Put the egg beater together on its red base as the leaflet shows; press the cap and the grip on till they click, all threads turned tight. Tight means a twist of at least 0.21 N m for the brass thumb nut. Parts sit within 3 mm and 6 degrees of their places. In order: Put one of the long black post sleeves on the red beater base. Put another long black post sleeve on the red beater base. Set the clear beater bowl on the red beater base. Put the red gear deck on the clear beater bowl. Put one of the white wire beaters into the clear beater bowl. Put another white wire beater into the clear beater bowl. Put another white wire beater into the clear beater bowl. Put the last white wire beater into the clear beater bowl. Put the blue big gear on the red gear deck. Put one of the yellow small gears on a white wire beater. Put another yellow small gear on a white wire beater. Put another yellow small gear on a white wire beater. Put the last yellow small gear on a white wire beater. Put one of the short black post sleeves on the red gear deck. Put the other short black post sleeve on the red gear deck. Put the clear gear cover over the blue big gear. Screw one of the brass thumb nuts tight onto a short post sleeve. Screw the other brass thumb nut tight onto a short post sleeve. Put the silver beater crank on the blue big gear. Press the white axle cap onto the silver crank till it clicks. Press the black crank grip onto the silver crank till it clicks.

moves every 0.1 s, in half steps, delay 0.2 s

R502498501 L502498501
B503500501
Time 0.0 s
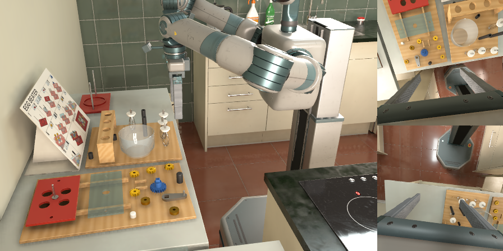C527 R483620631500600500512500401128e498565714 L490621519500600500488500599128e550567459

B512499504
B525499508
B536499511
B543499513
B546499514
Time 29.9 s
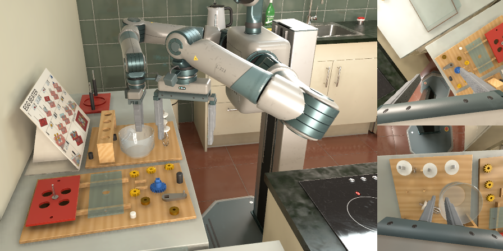C527 R451667568500600497495497400030e440587654 L498621466500600500403500523128e570586435

hold
hold
R501498503500500500492
hold
R501498503500500500492
hold
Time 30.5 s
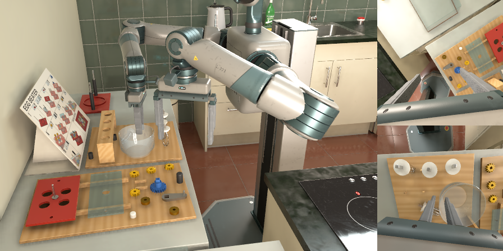C527 R451668568500600497495497400022e440588653 L498621467500600500403500523128e570586435

R502498501500500500494
hold
R503498503500500500497
R503498503
hold
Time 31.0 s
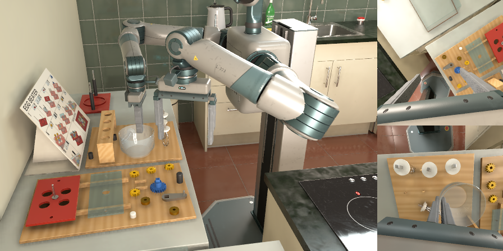C527 R451668567500600497495497400005e440588653 L498621466500600500403500523128e570586435

hold
R501498503500500500497
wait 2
R501478503
R501454503
R502416501
R500392504499502502500e512434509
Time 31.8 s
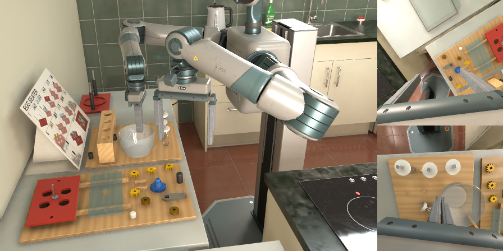C527 R451665568500600497495497400005e440587653 L498621467500600500403500523128e570586435

R494388517499512502500e514430520
R483400534500524500500e513440535
R472424554499534497500e511456551
R462442569501540498500
R456456580500544500500
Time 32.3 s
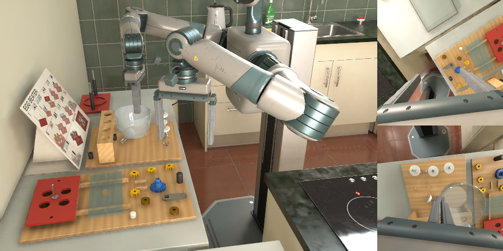C527 R449644572500600497484497401005e442574659 L499621466500600500403500523128e570586435

R454462583500546500500
R456466584500546500500
R455470586500546500500
R454472585500544500500
R454474585500544500500
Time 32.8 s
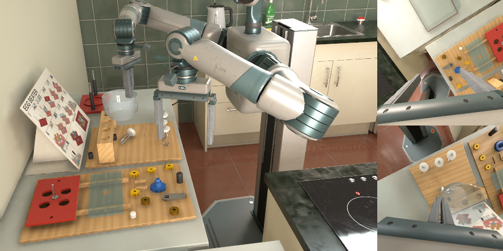C527 R439637589500600498452498412005e445569676 L498621467500600500403500523128e571586435

R453476587502544501500e520488567
R453476587502546501500
R453476587502546501500
R454478585499546502500
R453480587499546502500
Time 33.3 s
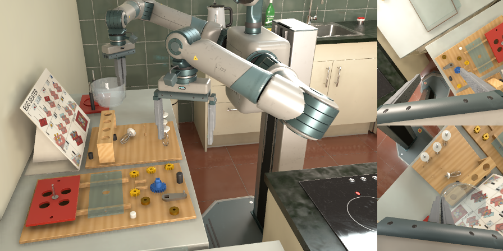C527 R428632607499600499426499433005e449567691 L498621467500600500403500523128e571586435

R453482587499544502500
R452484589500544500500e524498551
R452484589502544501500
R453484587501546503500
R451486586501546503500
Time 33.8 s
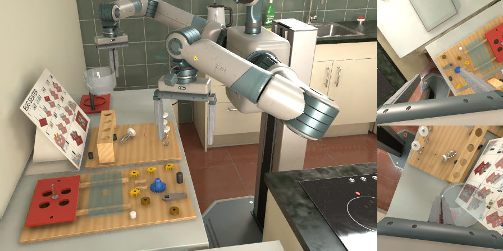C527 R418628626499600499408499461005e455567703 L498621467500600500403500523128e571586435

R450488588499546502500
R452492589499544502500
R452494589501544503500
R453496587501544503500e517504530
R453500587501546503500e514504525
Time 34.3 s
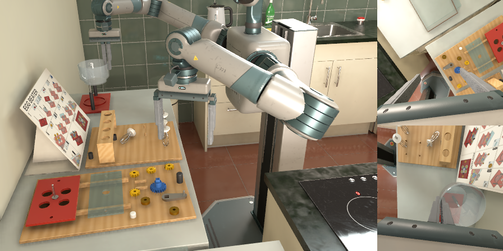C527 R407627644498600500400498494005e459569712 L498621467500600500403500523128e571586435

R453506587501546503500e513508524
R454516585501544503500e511514523
R459526577501542503500
R470532557501534503500
R482532536499526502500
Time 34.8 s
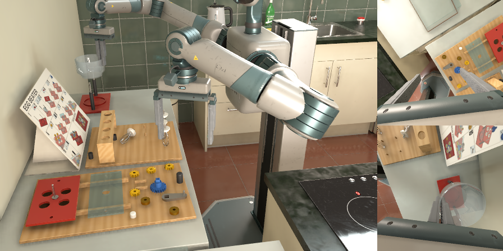C527 R397629662498600501404498528005e462571718 L498621467500600500403500523128e571586435

R492520516
hold
R501500503501502503500
hold
hold
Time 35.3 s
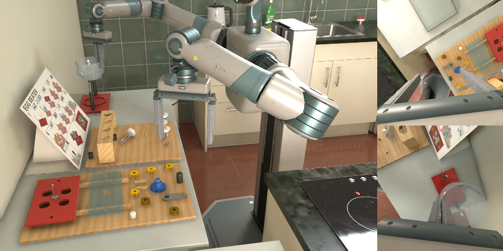C527 R394634666497600501408497539005e462573719 L498621467500600500403500523128e571586435

hold
R502514501
R501534498
R500562500
R500580500
R502594501
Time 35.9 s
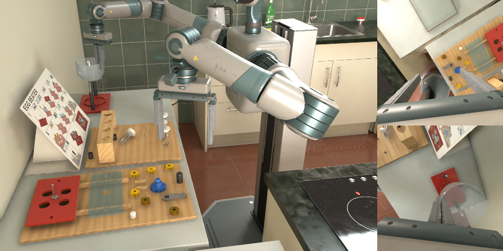C527 R394637666497600501408497539005e462576720 L498621467500600500403500523128e571586435

R502598501e492540504
R504592501e493534502
R502580501
R504562501
R502544501
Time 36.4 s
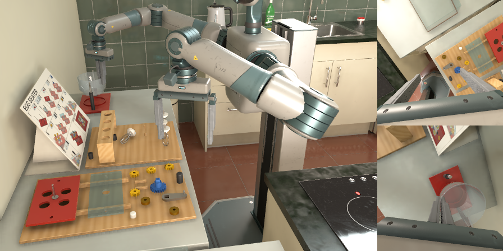C527 R394657666497600502408497539005e460584721 L498621467500600500403500523128e571586435

R502530501
R502522501
R502514501
hold
hold
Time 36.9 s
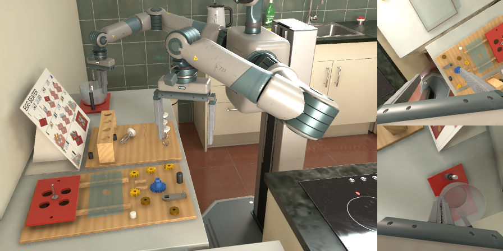C527 R394666666497600501408497539005e460587721 L498621467500600500403500523128e571586435

hold
hold
R501500503500500500525
hold
hold
hold
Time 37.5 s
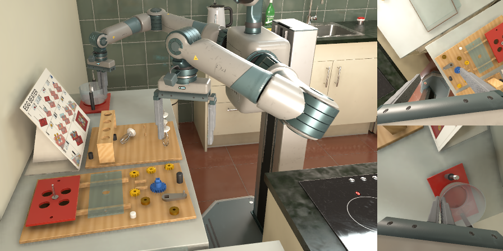C527 R394667666497600501408497539030e460587721 L498621467500600500403500523128e571586435

R504494501
R504476501
R502454501500502500500
R500422500498510499500
R500398500499520497500
R494384500499530497500
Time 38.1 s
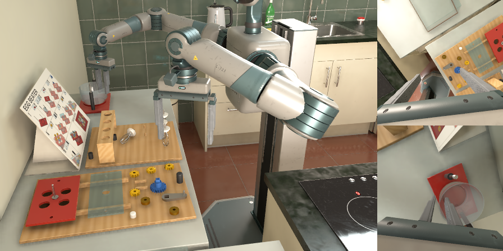C527 R394663666497600501408497539030e460585721 L498621467500600500403500523128e571586435

R489386502498536495500e493448472
R478412502497534497500
R473442503499526497500
R480472503501516498500
hold
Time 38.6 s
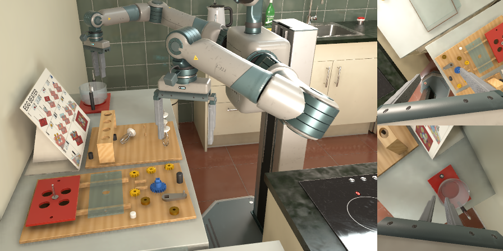C527 R391641666499600500419500559030e460576717 L498621467500600500403500523128e571586435

R499496504500502500500
hold
hold
R502498501
hold
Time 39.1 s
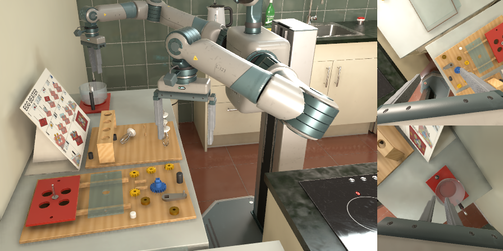C527 R389639667500600500422500562030e459575716 L498621467500600500403500523128e571586435

hold
R503500499
hold
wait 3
B500500505
B501501515
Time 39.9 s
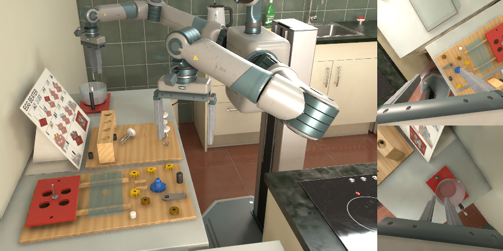C527 R389639666500600500422500562030e459575716 L498621467500600500403500523128e571586435

B501502526
B501503536
B502503545
B502504554
B502505562
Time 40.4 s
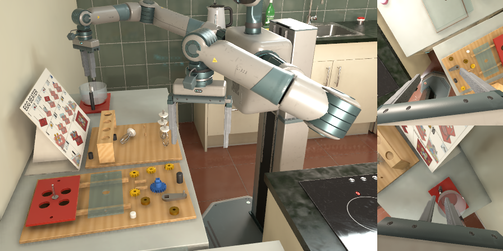C527 R383639644500600500415500553030e447575701 L513621458500600500401500512128e589586435

R502498501 B503505568
B503505572
B503506576
B503506579
B503506579
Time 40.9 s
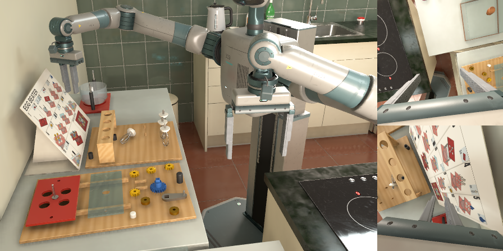C527 R378639590500600500404500530030e426575661 L553621444500600500401500486128e632586441

B502506578
B502506576
B502505572
B503504566
B503504560
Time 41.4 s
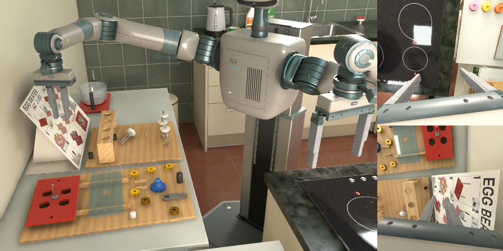C527 R390639530500600500400500501030e415575612 L600621441500600500409500458128e676586461

B502504553
B501503544
B501502534
B501502524
B501501513
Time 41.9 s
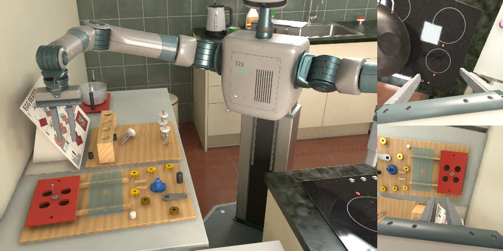C527 R408639493500600500402500481030e416575580 L631621446500600500419500441128e700586480

hold
hold
hold
hold
hold
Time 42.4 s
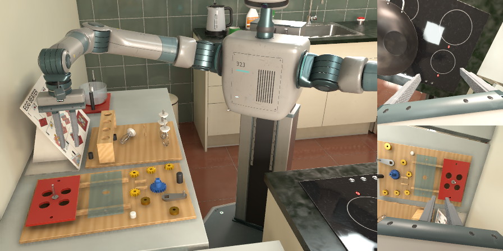C527 R409639491500600500402500480030e416575576 L632621447500600500420500440128e703586482

hold
hold
R488506491
R476514478
R461538462
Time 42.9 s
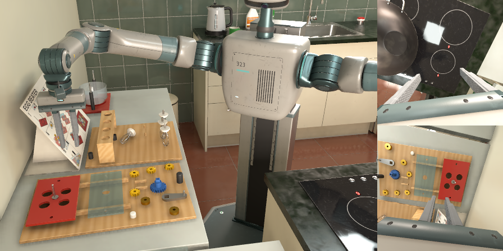C527 R409639490500600500402500480030e416575576 L632621447500600500420500440128e703586482

R452558452
R448578449
R450582452
R460572464
R473554475
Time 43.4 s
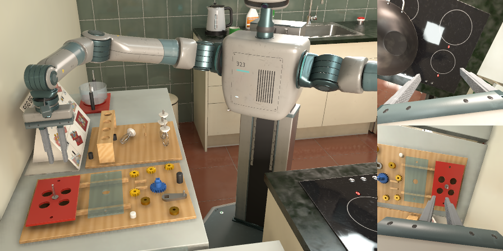C527 R398653480501600501402501480030e419583563 L632621447500600500420500440128e703586482

R485530488
hold
hold
hold
R503508492
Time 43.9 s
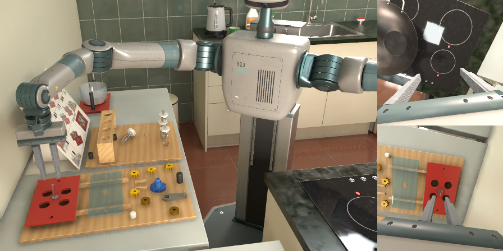C527 R395659477500600500402500480030e420587559 L632621447500600500420500440128e703586482

R504520484
R504538482
R504550489
R501556496
R499556502
R499544504
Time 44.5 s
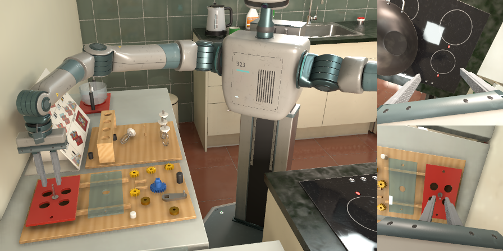C527 R396666474500600500402500480030e422592555 L632621447500600500420500440128e703586482

R499532502
R501516503
hold
hold
hold
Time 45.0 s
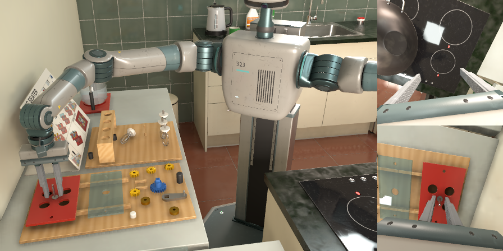C527 R396674474500600500402500480030e421595555 L632621447500600500420500440128e703586482

R499498502500500500470
hold
hold
hold
hold
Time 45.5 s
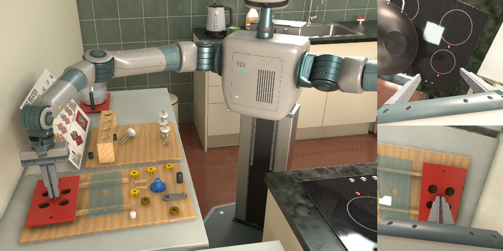C527 R396674474500600500402500480006e422595555 L632621447500600500420500440128e703586482

hold
R500476504
R500454504500502500500
R500434504500514500500
R504426508500528500500
R504428512500540500500e504460508
R504430518500544500500e501458515
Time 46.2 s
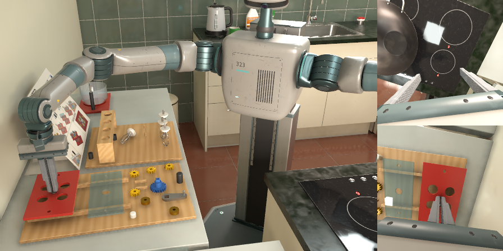C527 R396665474500600500401500487006e421591556 L632621447500600500420500440128e703586482

R504434523500546500500
R506436525500546500500
R507438528500546500500
R508438531500546500500
R509440533500546500500
